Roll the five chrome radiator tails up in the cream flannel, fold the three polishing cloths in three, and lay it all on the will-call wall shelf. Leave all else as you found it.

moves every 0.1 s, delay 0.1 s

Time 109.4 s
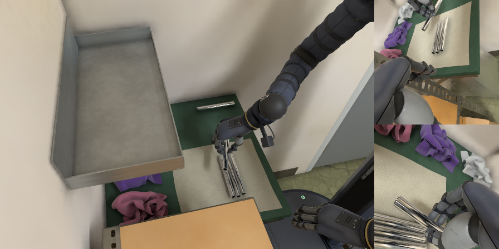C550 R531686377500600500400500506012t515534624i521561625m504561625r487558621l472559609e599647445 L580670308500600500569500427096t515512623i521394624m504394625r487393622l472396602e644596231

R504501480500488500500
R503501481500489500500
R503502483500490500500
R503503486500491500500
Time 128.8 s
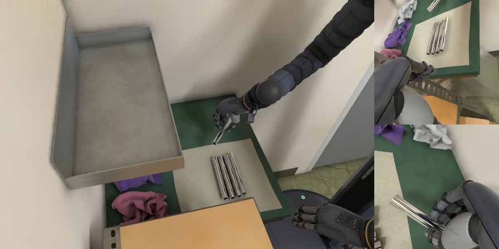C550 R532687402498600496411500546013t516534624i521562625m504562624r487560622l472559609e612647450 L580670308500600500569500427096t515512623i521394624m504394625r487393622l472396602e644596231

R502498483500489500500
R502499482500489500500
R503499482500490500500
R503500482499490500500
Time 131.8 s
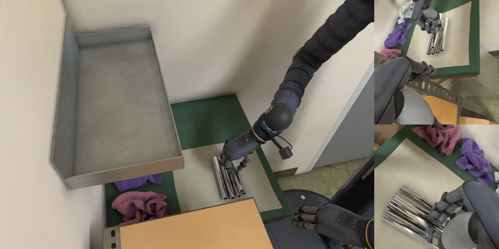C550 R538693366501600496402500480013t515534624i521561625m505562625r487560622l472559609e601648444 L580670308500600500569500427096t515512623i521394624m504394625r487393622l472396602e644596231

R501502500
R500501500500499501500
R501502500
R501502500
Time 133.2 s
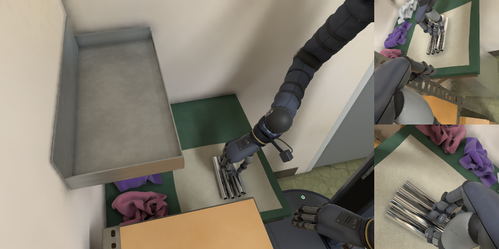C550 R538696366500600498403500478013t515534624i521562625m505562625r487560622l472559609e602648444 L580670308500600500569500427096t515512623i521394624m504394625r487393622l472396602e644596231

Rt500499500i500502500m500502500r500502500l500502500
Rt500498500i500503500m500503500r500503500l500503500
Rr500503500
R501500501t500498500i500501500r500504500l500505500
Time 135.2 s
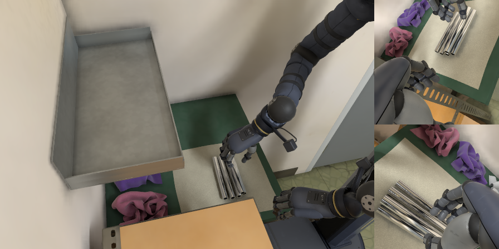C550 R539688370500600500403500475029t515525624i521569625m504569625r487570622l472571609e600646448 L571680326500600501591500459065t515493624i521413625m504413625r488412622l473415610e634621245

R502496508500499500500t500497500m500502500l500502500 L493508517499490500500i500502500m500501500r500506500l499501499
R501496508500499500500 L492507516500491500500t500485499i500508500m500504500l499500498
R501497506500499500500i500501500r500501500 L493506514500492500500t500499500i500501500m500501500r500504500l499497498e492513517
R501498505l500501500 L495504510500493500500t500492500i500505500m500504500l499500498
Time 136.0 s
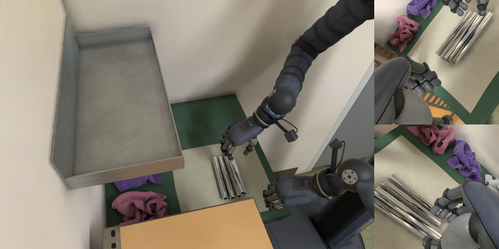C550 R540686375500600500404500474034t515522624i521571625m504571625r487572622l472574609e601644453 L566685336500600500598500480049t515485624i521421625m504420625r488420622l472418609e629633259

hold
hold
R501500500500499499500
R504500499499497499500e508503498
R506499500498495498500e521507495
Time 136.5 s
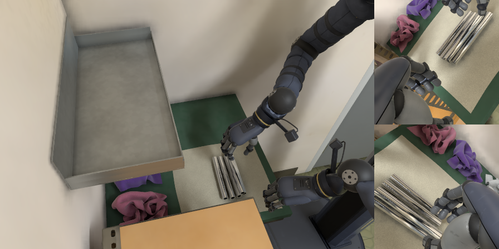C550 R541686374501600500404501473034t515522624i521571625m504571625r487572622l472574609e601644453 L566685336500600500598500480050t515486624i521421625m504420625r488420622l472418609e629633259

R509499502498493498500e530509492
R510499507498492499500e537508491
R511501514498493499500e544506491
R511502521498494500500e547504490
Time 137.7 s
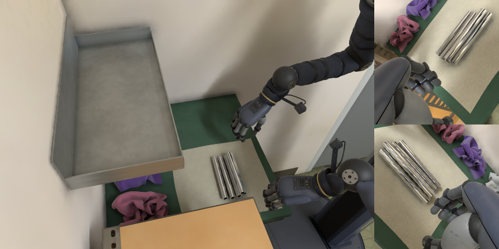C550 R551688395500600499411499454034t515522624i521571625m504571625r487572622l472574609e643646444 L566685336500600500598500480050t515486624i521421625m504420625r488420622l472418609e629634259

hold
Lt500499500i500501500m500501500r500501500l500501500
R500501500 L500502501500499500500
R500503500 L499504503500498500500i500502500m500502500r500502500
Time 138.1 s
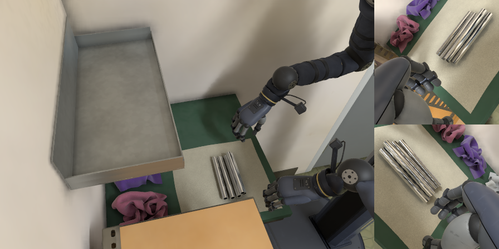C550 R551688395500600500411500454034t515522624i521571625m504571625r487572622l472574609e642646444 L566685336500600500598500480050t515485624i521421625m504421625r488420622l472418609e629634259

R500505500 L498506506500496500500t500497500m500501500l500502500
R501506501 L497508507500495500500t500499500m500501500l501500500
R501506501 L496510508500494499500t500496500i500502500m500501500r500502500l500503500
R500506501 L496510509500494500500t499500500i500501500r500501500l500500499
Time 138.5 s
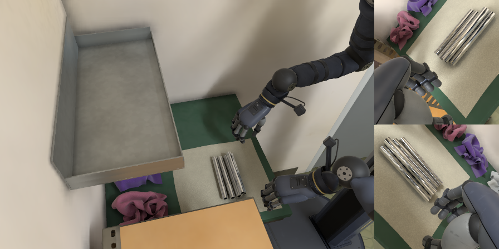C550 R551691395500600500411500454034t515522624i521571625m504571625r487572622l472574609e643646444 L565688338500600500599500486046t515484624i521423625m504422625r488422622l473419609e629636263

R500507500 L496511509500494500500t500497500i500502500m500501500r500503500l500504500
R501507500 L497511509500494500500t501490498i500506499m500503499r500504500l500504500
R501507500 L497510509500494500500t500497500i500504500m500505500
R501507501 L497510509500494500500t500494499i500504499m500503499r500503500
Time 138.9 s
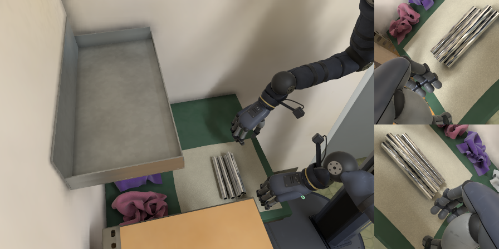C550 R551694396500600500411500454034t515522624i521571625m504571625r487572622l472574609e643646444 L563693342500600500600500495037t516477624i521427625m504425625r488426622l472424609e628640269

R501506501 L497508507499495500500t499503501i500499500m500500501r500501500
R500504500 L497506505499497500500t500499500i500501500m499500500l500501500
L499503503500498500500t500502501i500499501m500500501
L500501501t500498500i500501500m500501500
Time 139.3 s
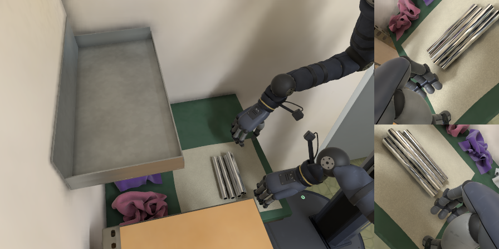C550 R552696396500600500411500454034t515522624i521571625m504571625r487572622l472574609e643646444 L562696345501600500600499502035t515477624i521428625m504426625r488427622l472425609e628643275

R500500500 Lt500501500i501500500m500502500
Lt500501500i501500500
L500500500i500499500m500501500
R500501500 L500501500
R500503500 L500503500
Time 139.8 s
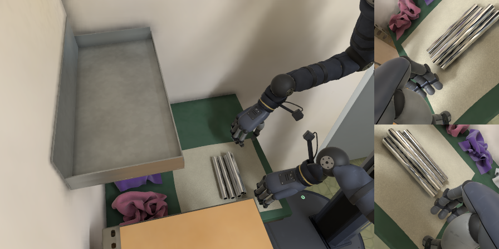C550 R552696396500600500411500454034t515522624i521571625m504571625r487572622l472574609e643646444 L562696345501600500600499502035t515478624i521428625m504428625r488427622l472426609e628644276

R500504500 L499505500e498498499
R500505499 L499506500
R499506499 L499506500500500501500
R499506499 L499506500
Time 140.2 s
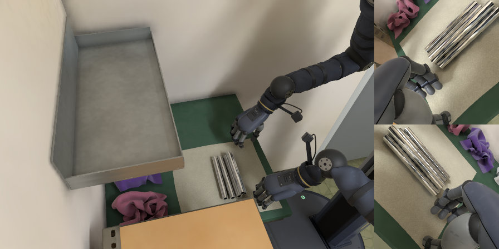C550 R551698396500600500411500454034t515522624i521571625m504571625r487572622l472574609e643646444 L562698345501600500600499502035t515478624i521428625m504428625r488427622l472426609e627643276

R500505499 L499505500
R500504500 L499504500
R500503500
hold
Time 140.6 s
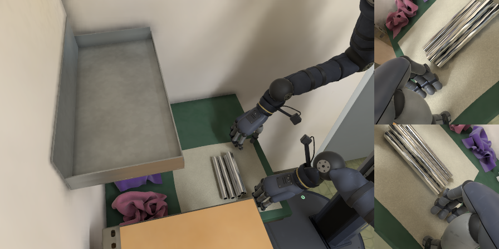C550 R551700395500600500411500454034t515522624i521571625m504571625r487572622l472574609e643646443 L561700345500600500600500502035t515478624i521428625m504428625r488427622l472426609e628644276

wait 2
L500501500
R500501500 L500503500
R500502500 L500503500
Rt500501500i500499500m500499500r500498499l500499500 L500503500t500499500i500501500m500502500r500502500l500502500
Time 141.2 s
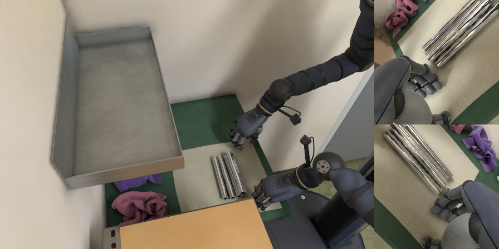C550 R551701395500600500411500454034t515522624i521571625m504571625r487572622l472574609e643646443 L561701345500600500600500502035t515478624i521428625m504428625r488427622l472426609e628644277

R499501499t500502500m499500500l500498500 L500503500t500497500m500501500
R498501499t500500501i499500500l500499500 L499503500t500499500r500502500
R498500499t500502500i500499500r500497500l500496500 L498504500t500496500i500501500m500501500r500505500l500505500
R498500499t501513498i500494499m500497500r500496500l500495500 L497504500t502482496i500508499m500505499
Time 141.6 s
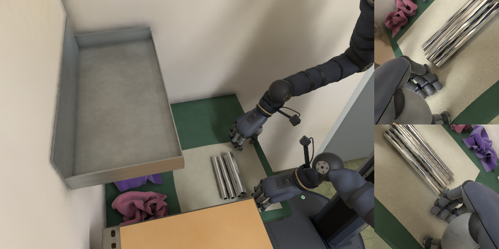C550 R551701395500600500411500454033t515523624i521571625m504571625r487570621l472573609e642646443 L561702345500600500600500502035t515479624i521429625m504429625r488430622l472428609e628644277

R497500499t500505500i500496500m501496500 L497503499t503469490i500514496m500508497
R497501499i500497500m501496500r500496500l500496500 L496503499t505463486i499517495m500510497r500502500l500502500
R497500499t500500501i500498501m500496500 Lt503477490i499515495m500508498r500503500l500503500
R498499499t500502500i500497500m500496500r500496500l501496500 L499501499t501491497i500508498m501506499r500504500l500504500
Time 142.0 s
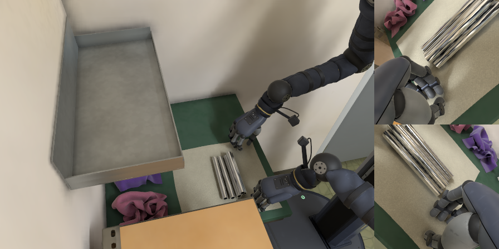C550 R550702395500600500411500454023t515529624i521567625m504568625r487566621l472568609e642647443 L560702345500600500600500502000t517452617i521441622m504436623r488434622l472432609e627644277

R499499499t500504500i500496500m500496500r500497500 L498500499t498518509i501495503m500499503r500504500
R499500499t500504500i500495500m500496500r500496500l500496500 Lt498517509i500496503m500499503r500504500l500504500
R497501498i500496500m500496500r500497500l500497500 L497501500t499514507i500497503m500500503r500503500
Rt500504500i500495500m500496500r500496500l500496500 L496502500t500503502i500499502m500502502r500504500l500504500
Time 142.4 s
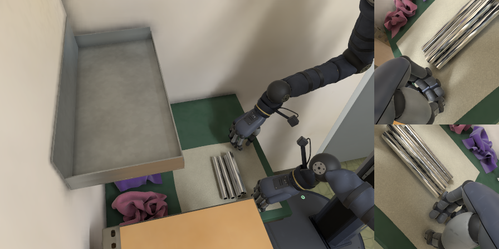C550 R549701394500600500411500454015t515532624i521562625m504563625r487562621l473564609e641647442 L559702345500600500600500502004t515460622i521441623m504441624r488439622l472436609e627644277

R497500499t500504500i500496500m500496500r500497500l500497500 L497503499t500501501i500502501
R497500499t500503499i500498499m500499500r500496500l500496500 L497504499t501496499i500501500r500505500l501505500
R497500499t501512496i500494498m500497499r500495500l500496500 L497504499t502482494i500507497m500504498r500504500l501505500
R497500499t500503500i500496500m500496500l500495500 L496504499500500500500t504469486i499513494m500507496r500504500
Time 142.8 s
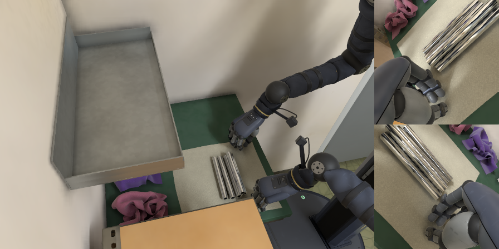C550 R548701394500600500411500454006t515537624i521557625m504559625r487557621l472559609e640647442 L558702345500600500600500502007t515464624i521442625m504443625r488443622l472441609e626644278

Ri500498501r500495500l500495500 Lt505466483i499515494m500508496l500502500
Rt499498502i500498501m500497501 Lt504476487i499512495
Rt500502501i500496500m500496500 Lt501509503i501494502m500497502r500501500l500501500
Rt500503500i500497500m500498500 L500500500t501505503i501499502m500501502r500505500l500505500
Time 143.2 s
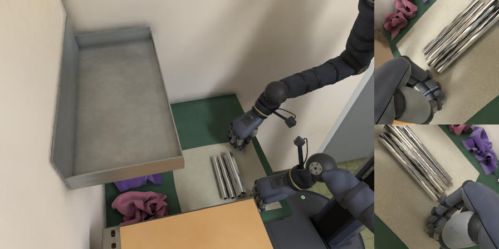C550 R548701394500600500411500454000t515540624i521554625m504555625r487552621l472553610e639648441 L557702345500600500600500502000t514452621i520446623m504448623r488447622l473445609e626644278

Rt501514495i499492497m500496498 Lt501503503i501499502l500505500
Rt503526488i498485494m500493497 Li500500501m500503501r500505500l500505500
Rt504531483i498482491m501491496 Lt501497501i500503501m500504501
Lt501496500m500505500
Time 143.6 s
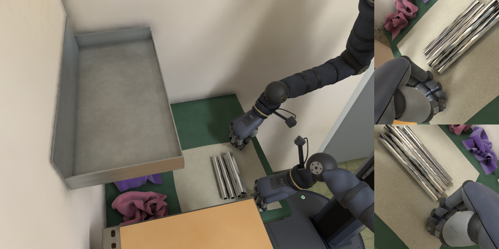C550 R548701393500600500411500454000t514544623i520552626m504551624r487551621l472553609e639648441 L557702345500600500600500502000t514458624i521446625m504449625r488452622l472450609e626644278

Rt505525486i500483492m500494497 Lt501504500i500499500m500495500r500494499l500493500
R500499500t503513493i499491496m499498498r500502500l500502500 L501501499t501505499m500492500
R500497500t500495499i500502499m499505500r500506500l500505500 L501499499t501506498i500496499m500491499r500491500l500491500
R500495500t500487502i501508501m499508501r500507500l500506500 L500497500t501507499i500496500m500496500r500493501l500494500
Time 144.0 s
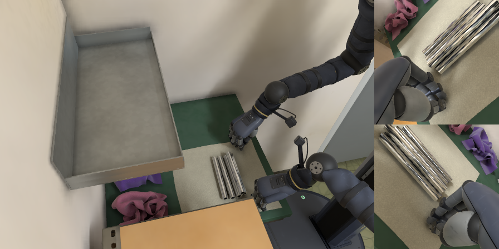C550 R548701394500600500411500454000t514547622i521553626m504551624r487551621l472553609e639648441 L557702345500600500600500502000t515459624i521446625m504446625r488449621l472446609e626644278

R500495500t500486502i500509501m499509502r500507500l499507500 L500495500t500507500i500494500m500495500r500492501l500494500
Rt500488502i500508501m500507501r500506500l500506500 L500495500t500504501m500497500r500495500l500495500
R501499501t500491501i500506500m501507500r500507500l500507500 L501497500t500505501i500494500m500494500r500494500l500493500
Ri499505500m501505500r500506500l501506500
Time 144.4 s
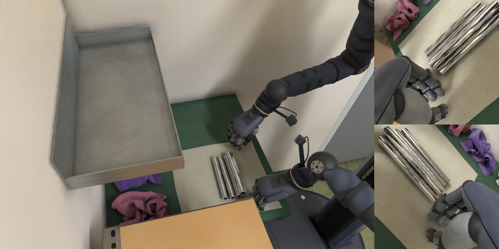C550 R548699394500600500411500454012t514533624i522561626m503560626r487560621l472561609e639648442 L557700345500600500600500502013t515467624i521440625m504440625r488440622l472438609e626643277

Rt501495500i499505500m501505500r500506500l501506500 L501500499t500506500i500494500m500494500r500493500l500493500
R501500500t501495500i499505500m500505500r500505500l500506500 L502500499i500495500
R502500500t501495500i500505499m500505500r500505500l500506500 Lt500505500i500495500m500495500r500495500l500495500
Rt500495500i500505499m500505499r500505500l500506500 L502500500t500505500i500495500m500495500r500495500l500495500
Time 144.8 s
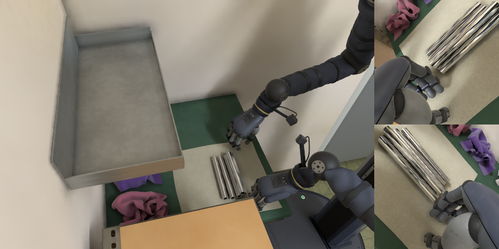C550 R548699394500600500411500454025t515527624i521567626m504567625r487567621l473569609e640647442 L558700345500600500600500502025t515473624i521434625m504433625r488433622l472431609e626643277

R501500501t500495501i500505500m500505500r500505500l500505500 Lt500506500i500495500m500494500r500495500l500495500
R501500501t500495500i500505500m500506500r500506500l500505500 L501500499t500506500i500494500m500494500r500494500l500494500
R501500501t500494500i500505500m500506500r500506500l500506500 L501500499t500505500i500495500m500495500r500495500
R502500500t500494500i500505500m500506500r500506500l500506500 L502500499t500506500i500494500m500494500r500494500l500494500
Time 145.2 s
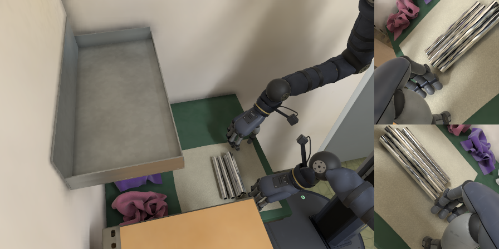C550 R549699394500600500411500454038t515521624i521573626m504573625r487574621l472576610e640647442 L559700345500600500600500502037t515479624i521427625m504427625r488426622l472424609e627643277

Ri500504500 L502501500t500505500i500495500
R501502500 L501503500r500497500
R500504500 L500504500
R500504500 L500503500
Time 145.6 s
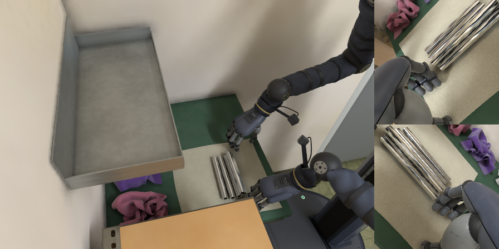C550 R549700394500600500411500454049t515515624i521579626m504579625r487579621l472581610e641647442 L559700345500600500600500502049t515485624i521421625m504421625r488421622l472419610e627644277

R500502500 L500502500
hold
hold
R500500500
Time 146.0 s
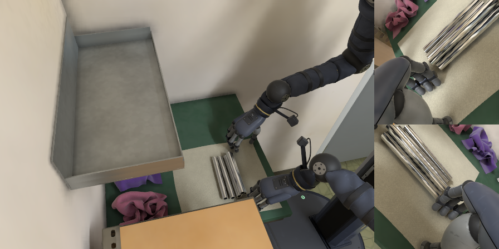C550 R549701394500600500411500454049t515515624i521579625m504579625r487579621l472581610e641647442 L559701345500600500600500502050t515485624i521421625m504421625r488420622l472419609e627644277

R500501500 L500502500
R500502500 L500503500
R500502500 L501504500
R500502500 L501504500m501500500
R500502500
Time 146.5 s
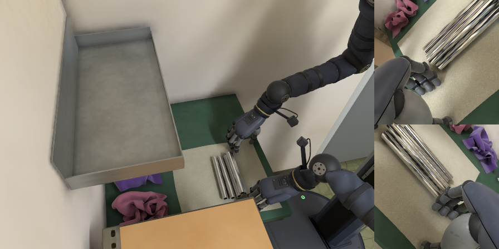C550 R549701394500600500411500454049t515515624i521579625m504579625r487579621l472581610e641647442 L559702345500600500600500502050t515486624i521421625m503421625r488420622l472419609e628644277

R499502500
Lt501501500
R500503500
Rt501500500i500501500m500501500 Lm500499501
Rt501500500
R500502500 Lt501501501
L501503500
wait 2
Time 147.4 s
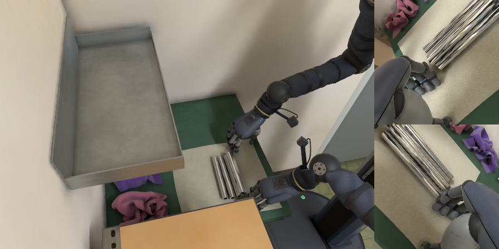C550 R549702394500600500411500454050t515514624i521579625m504579625r487579621l472581610e641647442 L559702345500600500600500502050t515485625i521421625m504421625r488420622l472419609e628644277

Rt501502500i500499500r500495500l500495500 Lt501499500i500501500m500501500r500505500l501504500
R499502500t501507500i500497500m500499500r500494500l500494500 L500504500t501494499i500503500m500502499r500506500l501506500
Rt501513499i500494500m500497500 L499503500t501488498i500506499m500504499
R498502499t502521496i500490498m500495499 Lt502480497i500509499m500506499
Rt502524495i499486498m500492499r500497500l500498500 L498503499t503473494i499513498m500507499r500502500l500502500
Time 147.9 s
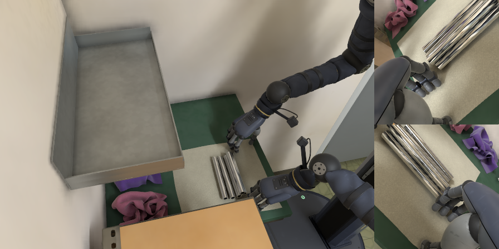C550 R549702394500600500411500454044t515518624i521577625m504578625r487574621l472576610e640647442 L559702345500600500600500502046t514484624i521423625m504422625r488426622l473424609e627644277

R499503500t501515496m500493499r500495500l500496500 L497503499500500500500t502479495m500507499r500503500l500503500
R499502500t500504500i500494500m500494500r500494500l500494500 Lt500490497i500507499m500507499r500506500l500506500
R500502500t499496502m500495500r500494500l500493500 L500503499t499503502i500503501m500505501r500507500l500506500
R500503501t499494502 L500503500t499506503i500501501m500503501r500505500
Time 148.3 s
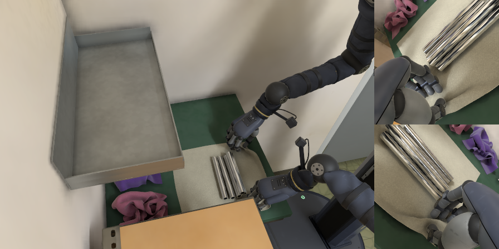C550 R548702394500600500411499454014t517539620i520564624m504572624r487569621l472572610e640647442 L558702345500600500600500502012t517459619i520435623m504430624r488429622l473428610e627644277

Rt499492502i500503501m500498500r501500500l501500500 L500504500t499509503i500498501m500500501r500501500l499500500
R500503501t499491502i500505501m500498501r500503500l501503500 Lt499511503i501496501m500499501r500497500l500498500
Rt499491502i500506501m500499501r500504500l500504500 Lt499511502i501494501l500497500
R500504500t500494502i500503501m500500501r500501500l500500499 L500505500t499509502i501496501m500500501r500499500l500499500
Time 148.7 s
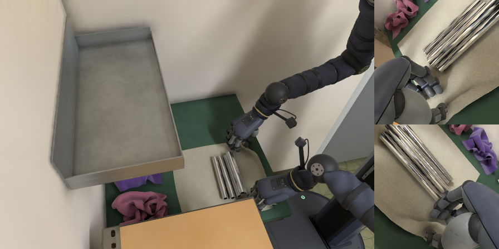C550 R548702393499600500411499454022t515531623i521566624m504570625r487568621l473570610e639647442 L558702345499600500600501502018t515467622i521436624m504432624r488432622l472430610e627644277

R500504500t500500501i500499500m500501500r500496500l500496500 L499505500t500510502i500496501
Rt501505499i500497500m500501500l500496500 Lt500510503i500496502
R500504501t501506499i500496500m500499500r500496500l500497500 Lt500511503i500495502m500498502
Rt501504499m500499500 Lt500511503
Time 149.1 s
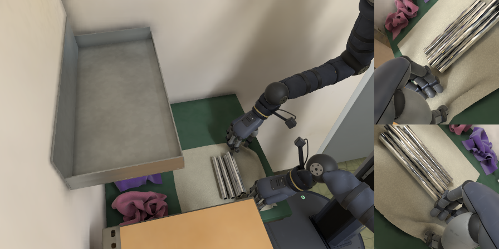C550 R547702393499600500411499454023t515531623i521567625m504570625r487566621l473567609e639648441 L557702345499600500600501502020t515469623i521435624m504434624r488432622l472429610e626644278

Rt500501500i500498500l500499500 L501505499t500512502i500494501
Rt500498501r500499500l500499500 Lt500513502i500494501m500497501
Rt499497501 Lt500513502i500494501
Rr500499500l500499500 Lt500514502
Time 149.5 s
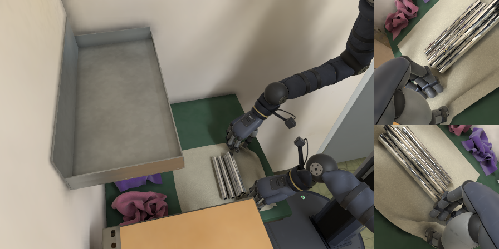C550 R547702393499600499411499454018t516534623i521565625m504569625r487564621l472566609e639648441 L557702345499600500600501502022t515470624i521433625m504434625r488432622l472429610e626644278

Rt500497501r500499500l500499500 Lt500514502m500496501
Lt500515502
Rt500496501 Lt500506501i500501500m500500501r500502500l500502500
R501504501i500501500m500499500r500501500l500501500 L501506500t500506501m500501500
R500503501t499496501i500499500m500496500r500502500l500502500 L501505500t500501500i500502500r500506500l500506500
R500503500 L501505499t501491498i500506499m500503499l500506500
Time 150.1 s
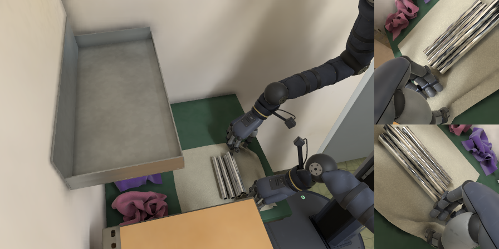C550 R547702393499600499411499454018t516533623i521565625m504569625r487563621l472565609e639648441 L557702345499600500600501502025t515472624i521432626m504433626r488433622l472431610e626644278

R499504500t499498501i500498500m500496500r500500501l500499500 L500505499t502482495i500510497m500505498
R499504500i500501500m500501500r500497500l500497500 L499504499t503473490i500516495m500508497
R499503500t501509498i500496499m500499500 Lt503474488i499518494m500508497r500502500l501501500
R499503500t502520493i500491497m500496498l500498500 L499502500t502484492r500502500l501502500
